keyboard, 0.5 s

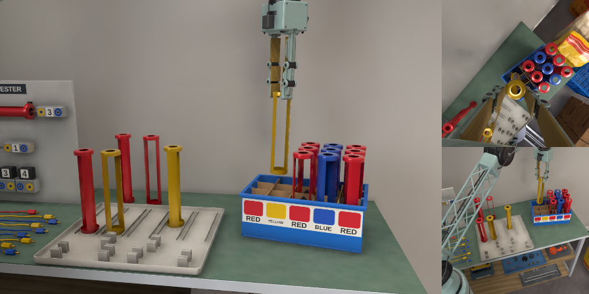R 173 102 1216, -2 100 -1, 42 0 -91, 52. Base. Camera 1311, 0 22 98, 100 1 0

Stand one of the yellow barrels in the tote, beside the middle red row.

> d18 f12 w4 x5
